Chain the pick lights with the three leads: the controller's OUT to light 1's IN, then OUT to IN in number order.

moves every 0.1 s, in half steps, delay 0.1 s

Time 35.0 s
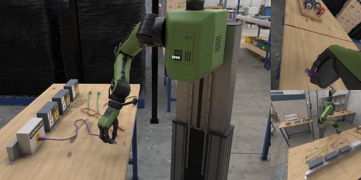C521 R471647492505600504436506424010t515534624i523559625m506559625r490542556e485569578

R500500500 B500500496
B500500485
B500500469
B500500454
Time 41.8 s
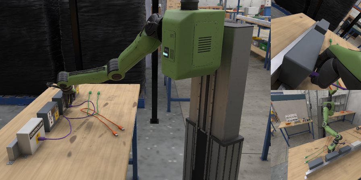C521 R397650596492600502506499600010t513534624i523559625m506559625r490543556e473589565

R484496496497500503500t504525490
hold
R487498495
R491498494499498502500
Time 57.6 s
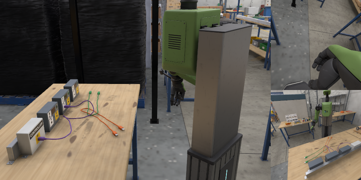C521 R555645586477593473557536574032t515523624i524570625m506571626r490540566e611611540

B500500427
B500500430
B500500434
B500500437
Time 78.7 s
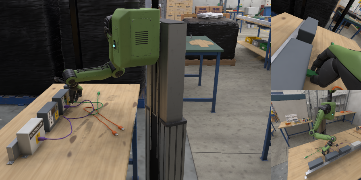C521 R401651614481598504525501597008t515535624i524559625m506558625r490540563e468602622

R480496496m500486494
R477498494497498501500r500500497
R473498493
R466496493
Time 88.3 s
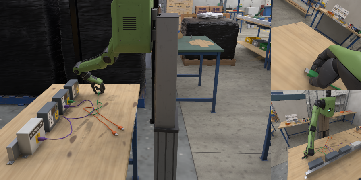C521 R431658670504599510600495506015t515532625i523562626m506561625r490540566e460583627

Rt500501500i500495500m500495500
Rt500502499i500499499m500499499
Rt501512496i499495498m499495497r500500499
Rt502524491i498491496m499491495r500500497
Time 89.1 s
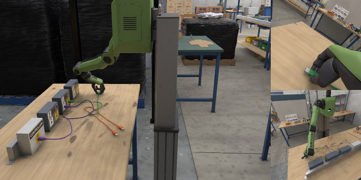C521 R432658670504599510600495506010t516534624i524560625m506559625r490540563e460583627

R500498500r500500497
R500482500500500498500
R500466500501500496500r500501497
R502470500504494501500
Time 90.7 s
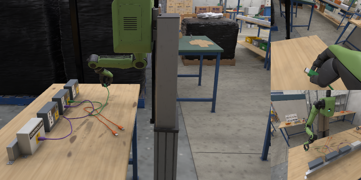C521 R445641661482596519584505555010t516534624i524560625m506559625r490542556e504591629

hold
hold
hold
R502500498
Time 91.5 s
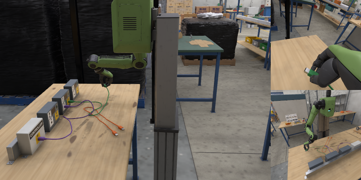C521 R445642661482597519584505554010t516534624i524560625m506559625r490542556e504591629

B499500504
B496500511
B493500521
B490500530
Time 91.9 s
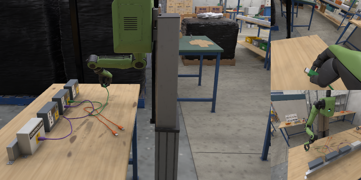C521 R442642659482597518582505557010t516534624i524560625m506559625r490542556e503591629

B488500537
R500498498 B485499545
B483499552
B481499558
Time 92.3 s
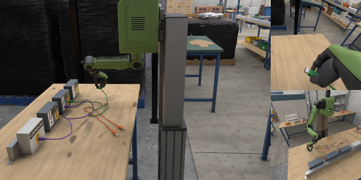C521 R435641651480597516575505566010t516534624i524560625m506559625r490542556e499591627

B479499562
B478499568
B476498574
R500500500500498500500 B474498578
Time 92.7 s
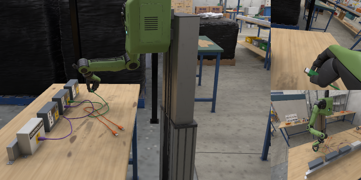C521 R424641634477597512561505579010t516534624i524560625m506559625r490542556e492591624

R498500498 B473498579
Rt502526489i497485494r500501499 B473498580
B473498582
R500500500 B473498583
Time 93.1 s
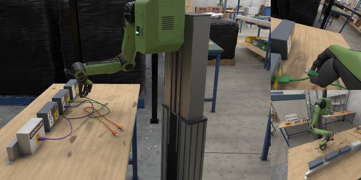C521 R415641607475597505537505593010t515534624i523559625m506559625r490543555e482591616

B473497582
B473497581
B474498577
B476498572
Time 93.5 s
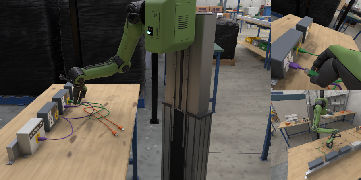C521 R413641582474597499513505599010t515534624i523559625m506559625r490543555e476591607

B477498570
B478498566
B480498560
B482498553
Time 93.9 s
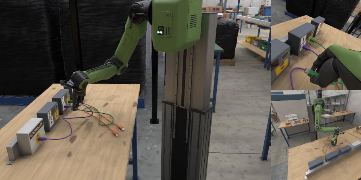C521 R416641562475597493493505600010t515534624i523559625m506559625r490543555e473591599

B484498546
R500500500 B487499540
B490499532
B492499525
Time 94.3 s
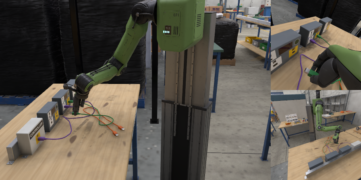C521 R419641551476597491482505598010t515534624i523559625m506559625r490543555e472591595

R500502500 B495499517
R501502502500502500500 B498499508
hold
R499500498
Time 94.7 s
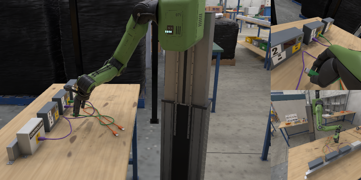C521 R421642548476597490478505598010t515534624i523559625m506559625r490543555e472591592

hold
hold
hold
R478512495505510497500 B500500500
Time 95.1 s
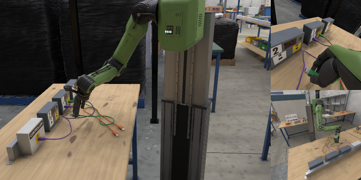C521 R421642548476597490478505598010t515534624i523559625m506559625r490543555e472591592

R453524489511522491500
R444526485512526488500
R445524487509524488500
R452520490507520489500
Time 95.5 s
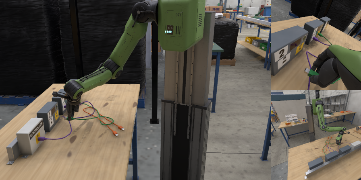C521 R410647545483599501495498600010t515534624i523559625m506559625r490543555e465591576

R456516494505518490500
R458512497502514492500
R462508500501510495500
R477502500501506497500
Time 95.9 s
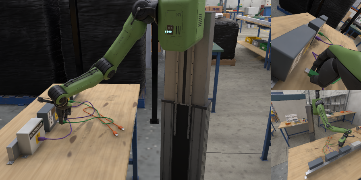C521 R401650545490599505506496600010t515534624i523559625m506559625r490543555e458586564

hold
hold
hold
hold
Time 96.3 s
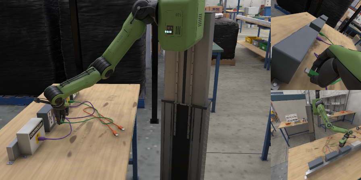C521 R400650545490599505507496600010t515534624i523559625m506559625r490543555e458585563

R488502500499498498500
R478502502499496498500
R478500502
R485500502498498501500
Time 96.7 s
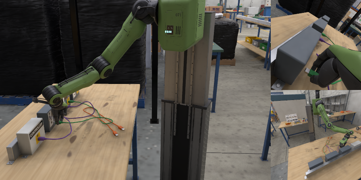C521 R397650545491600504505497600010t515534624i523559625m506559625r490543555e456584561

R488498500
R491498501
R491500501
R491500501500500500500
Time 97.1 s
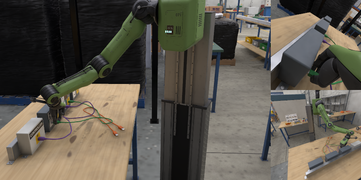C521 R395650545491600503505497600010t514534624i523559625m506560625r490543555e455583561

hold
hold
hold
R491500496498500501500
R486498497
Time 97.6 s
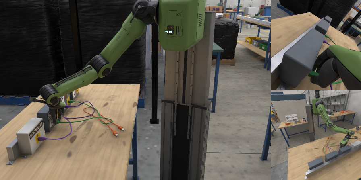C521 R395650546491600503505497600010t514534624i523559625m506560625r490543555e455582560

R484498496
R484498496498500501500t506526489m500486493
hold
hold
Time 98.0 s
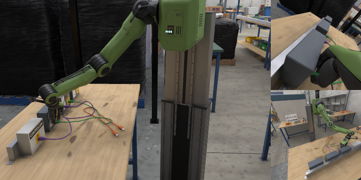C521 R394650545492600502505498600010t513534624i523559625m506560625r490543555e454581559

R492500498t504520493i499489496m499490496
R496500498t501507498i500496499m499496499
R499502498t500499500i500501500m499501500
R502502499500500500500t500498500i499502500m500502500
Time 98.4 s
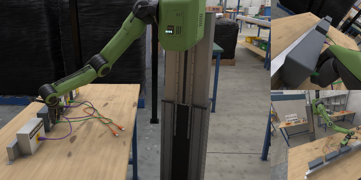C521 R394650545491600503505498600011t514533624i523560625m507560625r490543555e454582560

R503502498t500497500i499503500m500503500
R506502499501504502500t500496500i500504500m500504500
R509502499501512506500t500495500i501506500m500505500r500498505
R511502498502520511500t501506500i501496500m500495500r500497511
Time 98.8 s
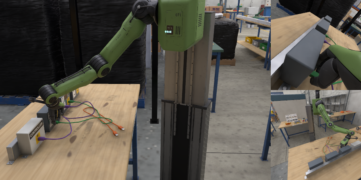C521 R394650545491600503506498600017t514530624i522563625m507563626r490543555e454582560

R512502497501524513500t501506500i501495500m500494500
R512502497503524512500
R508500498501516506500t501501500i500494500m500500499
Rt501507498i499496499m499497498
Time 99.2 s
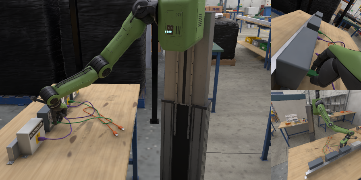C521 R396651545483598506524498597012t515533625i524561626m507560626r490540566e455582558

Rt501517494i498492497m499492496r500500497
Rt501518494m499491497
Rt502519493i498491496r500500497
Rt503521492i498490496m500490496r500500497
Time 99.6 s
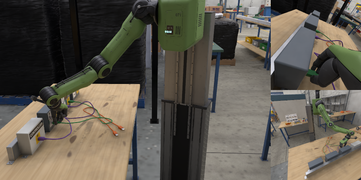C521 R396651545483598507525498597009t515535624i523560626m506559625r490540564e455582558

R495498499t502520493m500491496r500500497
R487498498497500499500i499490497
R482496497497500499500r500500497
R477496497496500498500t504522491i499489496m499490495
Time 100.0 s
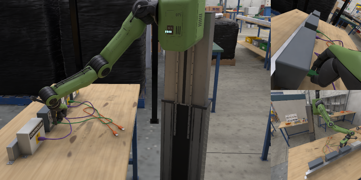C521 R396651545484599506525498597009t514536624i523560625m506559625r490540560e454581556

R470496497t504524490i498487495m499488495r500501497
R467496496496500500500t505526488i498485494m499486493
R462494495494498501500m500486494r500501498
R459494494492498502500r500501499
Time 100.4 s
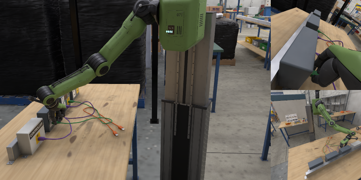C521 R395651544487599505526498597008t512537623i524561626m505560625r490541557e451578552

R459494494i497485494r500501499
R455494492491498505500
R454494493
hold
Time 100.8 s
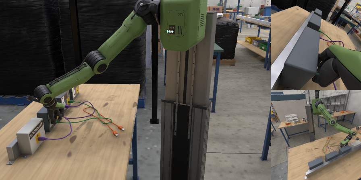C521 R394650544489599503526500596008t512539623i525562626m505562625r490542556e450575550

hold
R470498497499496510500
R485500498502496511500
R498502501503496510500
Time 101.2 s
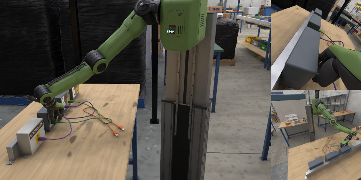C521 R394650544488599504526499597008t512539623i525562626m505562625r490542556e451577552

R508502505503498510500
R512502504502498508500
R511502503t503519493i497489497m499489496r500501500
Rt500507498i499497499m499497499
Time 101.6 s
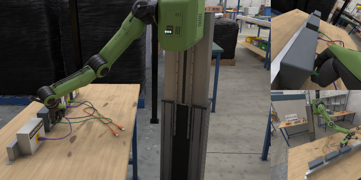C521 R395650545483598506525499597008t515537623i525561625m507560625r490542556e454582557

R505500501t499500500i500502500m500502500r500499500
Rt499500499i500503500m500503500r500499500
R504496500t499499499i500504500m500505500
R507480500503500501500t499498499i500505500m500505500
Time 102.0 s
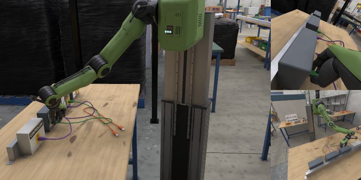C521 R395650545483598506525499597012t515534624i525562626m506561625r490542556e454582557

R512464500504500502500t500489500i500508500m500508500r500499504
R521464499502494508500i499506500r500499505
R528472500498488515500t501492501r500499508
R538478500494484520500
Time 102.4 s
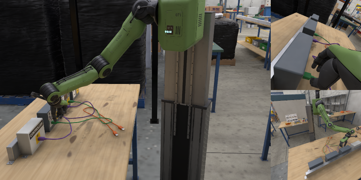C521 R398644544478597507522498598030t514525624i524570626m506570625r490541560e458586566

R545484501491480520500r500500504
R558494495488470512500r500500502
R570504488486460504500
R587516485487452494500
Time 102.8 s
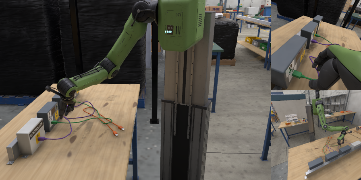C521 R407641544467594497507505600032t515524624i524571626m506571625r490541565e464590578

R601522485489450486500
R609520487491454482500
R610512492492460479500
R608506493494466478500
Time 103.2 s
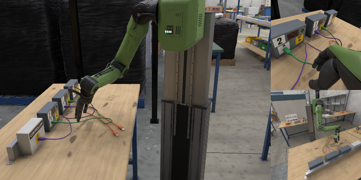C521 R428645541479596479473515595032t515524624i524571626m506571625r490540566e477594592

R597502495495472480500
R562502498497484488500
R522502498
hold
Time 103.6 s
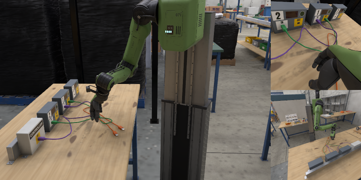C521 R448645540497596473457523587032t515524624i524571626m506571625r490540566e488595599

hold
hold
hold
R502500499500500500500
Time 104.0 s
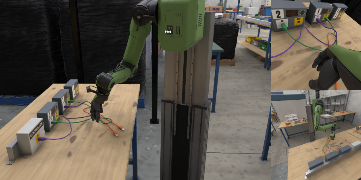C521 R448645540497596473457523587032t515524624i524571626m506571625r490540566e488595599

hold
hold
B501500501
B507500508
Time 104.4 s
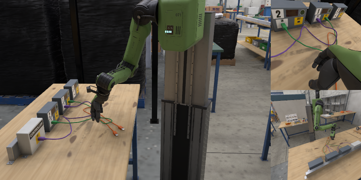C521 R448646540497596473457523587032t515524624i524571626m506571625r490540566e488596599

B520500521
R499500494 B535501537
B547502551
B555503560
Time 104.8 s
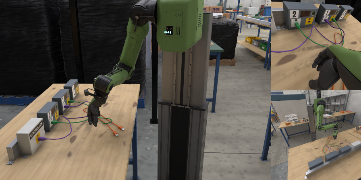C521 R446645523499596472451524584032t515524624i524571626m506571625r490540566e483596588

B560504563
B561504564
B557503560
B552503554
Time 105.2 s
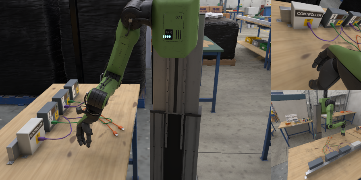C521 R445646478505596473436524573032t515524624i524571626m506571625r490540566e470596551

B542502544
B530501530
B515501515
R502498512 B504501501
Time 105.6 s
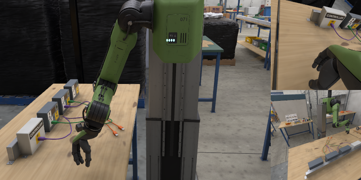C521 R450646450508596474428523565032t515524624i524571626m506571625r490540566e465596522

B499501489
B499501478
R500500498 B500501468
B500501458
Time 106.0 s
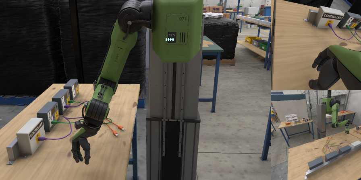C521 R446645457506596473431523569032t515524624i524571626m506571625r490540566e466596525

R500500498 B500501449
B500501441
B500501434
R501500502 B500501428
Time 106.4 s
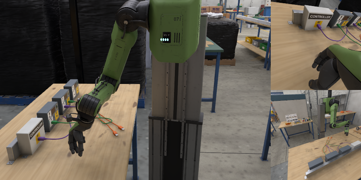C521 R438645474501596473444523579032t515524624i524571626m506571625r490540566e468596538

B500501424
R500500500500502500500 B500501422
B500501420
B501501420
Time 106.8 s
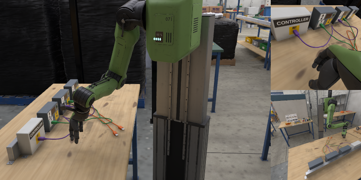C521 R431646499495596473465523591032t515524624i524571626m506571625r490540566e476596554

B501501422
B501501424
B500501428
B500501433
